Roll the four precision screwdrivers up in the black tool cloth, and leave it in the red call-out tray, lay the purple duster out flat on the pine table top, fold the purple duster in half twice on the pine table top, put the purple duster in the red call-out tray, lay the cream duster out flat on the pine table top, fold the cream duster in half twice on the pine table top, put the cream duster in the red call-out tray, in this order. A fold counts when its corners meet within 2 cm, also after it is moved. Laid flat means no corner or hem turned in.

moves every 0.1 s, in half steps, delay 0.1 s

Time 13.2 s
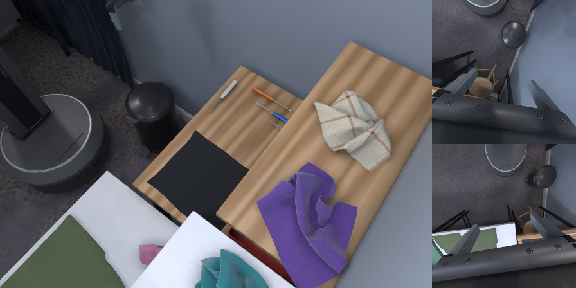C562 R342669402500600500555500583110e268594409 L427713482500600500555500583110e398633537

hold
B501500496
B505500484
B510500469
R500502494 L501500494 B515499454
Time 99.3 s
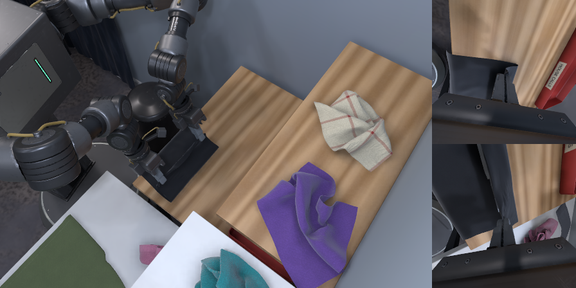C562 R454757354536589472570455445002e416658327 L483757391536589472570455445002e479672463

R487516509497500495500 L487518509495500495500e501508504
R490516508497500497500 L492516508497500495500e501510504
R492514506 L492514506e501512502
R493514504499500498500 L495516505499500498500e501514502
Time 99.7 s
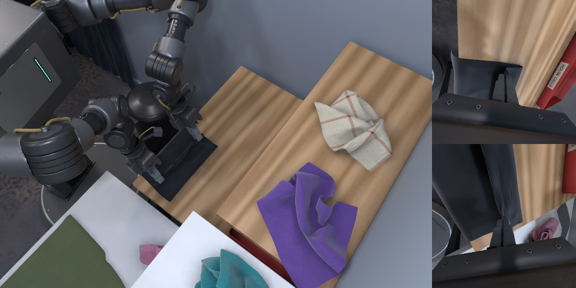C562 R451761356538587470569451446002e417661332 L481761393539587469568451446002e479675464

R495514503 L495514505
hold
R498502501 L498502501
hold
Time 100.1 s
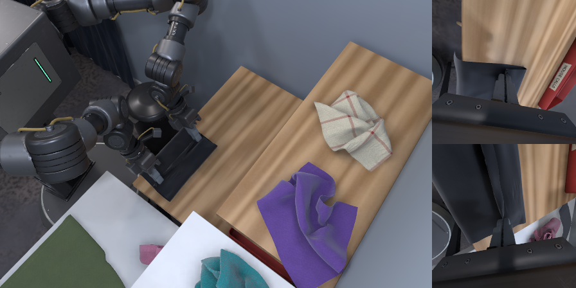C562 R451763357539587470568451446002e418663333 L480763393539587469568450446002e479677464

hold
R500500500
hold
hold
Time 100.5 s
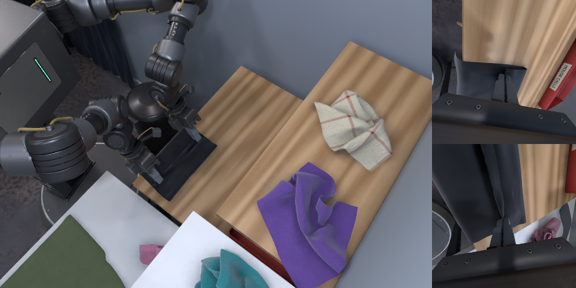C562 R451763357539587470569451446002e418663333 L480763393539587469568450446002e479677464

hold
hold
R500500500500500500518 L500500500500500500518
hold
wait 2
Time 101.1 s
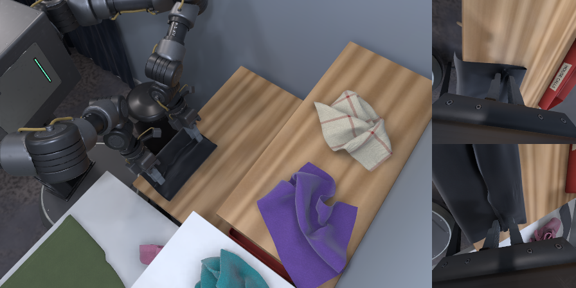C562 R451763357539587470569451446020e418663333 L480763393539587469568450446020e479677464

hold
hold
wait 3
R488500507 L488498507
R477500517501500502500 L477498517501500502500
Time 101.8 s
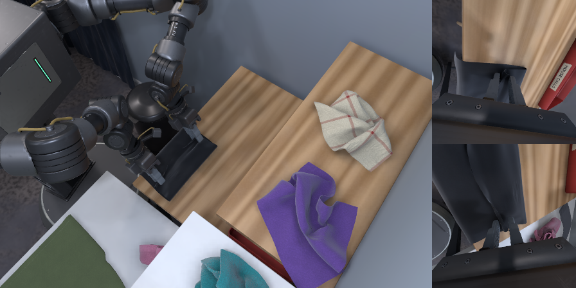C562 R451763357539587470568451446020e418663333 L480763393539587469568450446020e479677464

R472496520 L472494520503498503500
R475490516503502503505 L475490516505498505510
R480478507507502506500 L482482508508500508500
R484466498508504508510 L489472501511500513520
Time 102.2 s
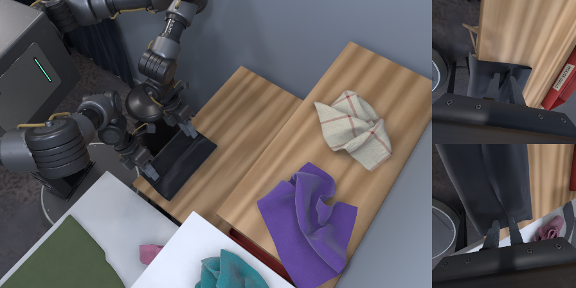C562 R445761361536589472569454445025e417661334 L474761397536589472570454445020e479673463

R483458487510504511500e480450464 L496464493511500515500
R480458481512506511500e474440463 L499462487513500516516
R471460466513514507500e472446449 L502468482514500518500
R460466455513522505504 L505474472516500518510
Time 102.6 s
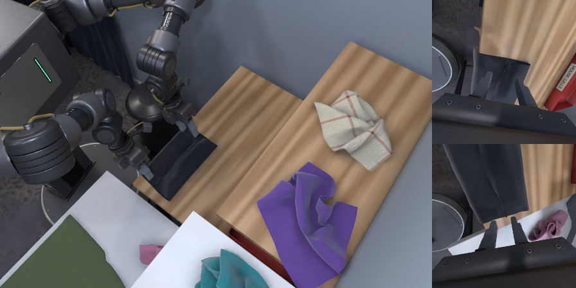C562 R442753358530592476570462439030e414653329 L474754395527594479574465442050e478668462

R452470445513526505500 L507482465516500518500
R447472439513526505500 L505484462516500518510
R445472439513526505500 L505484462514500520500e488472443
R445474441513526505504 L507484463514500520510e484466440
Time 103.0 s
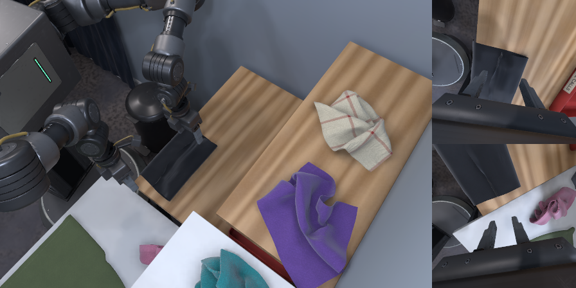C562 R432747346523595480559470425034e408646314 L475751389514598490578483439070e477663453

R445474441513526505500 L509482463514500518500e483474436
R445474439513526505500 L507484465514500518500e485486438
R445474439513528505500 L503490478509500513500
R450474444512526503500
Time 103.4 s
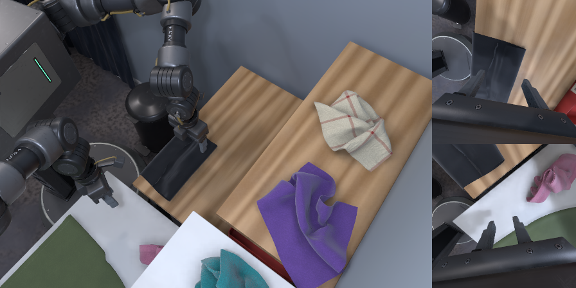C562 R419741332516598487542481411038e393641292 L477747381500600500579500438080e474658439

R467482467508516502500 L500500500
R486492488501506502503 L500500502
hold
hold
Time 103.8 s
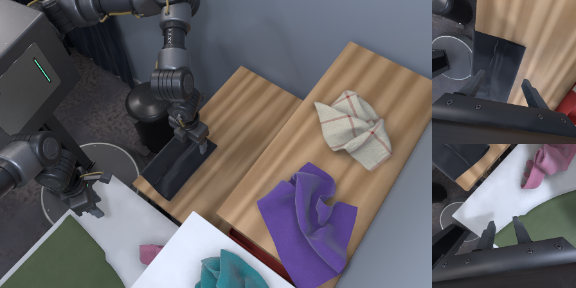C562 R415739328514598489536484408038e387640286 L477747381500600500579500438080e473658439

R502502500500500500500
hold
R498500500
hold
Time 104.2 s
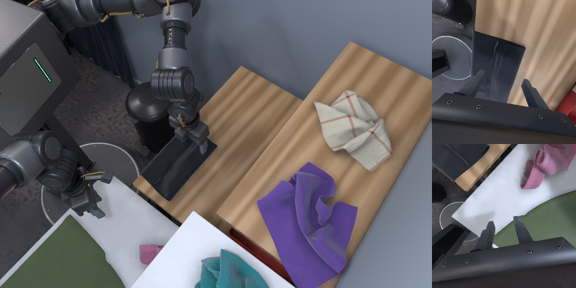C562 R415739328514598489536484408041e388641286 L477747381500600500579500438080e474658439

hold
L495514488
L488526474501500502500
L484534467503500503500
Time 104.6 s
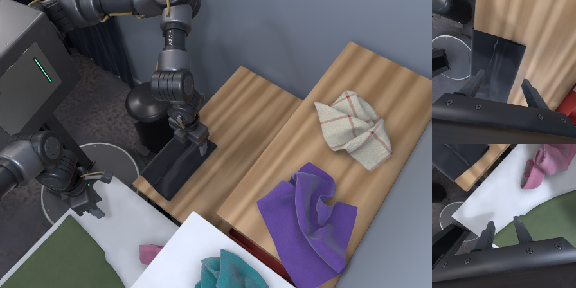C562 R415739328514598489536484408041e387641286 L476749380500600500579500438080e474658438

L484532467
L485532469501500502500
L488530474501500502500
L490530481
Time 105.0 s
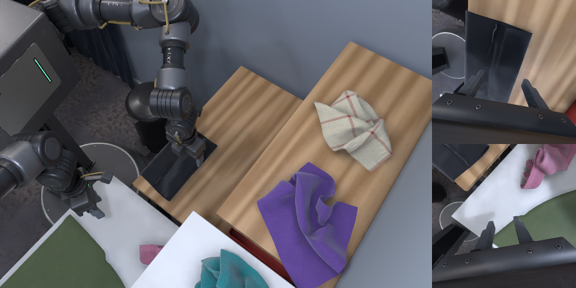C562 R415739328514598489536484408041e387641286 L473756373497600502579503439080e472665428

L493528488
L496526493
L499526498
L500524500
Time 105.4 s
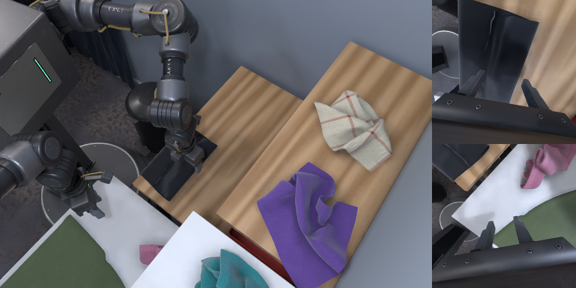C562 R415739328514598489536484408041e387641286 L472762371497600502579503438080e472669425

L498524500
hold
hold
L500500500
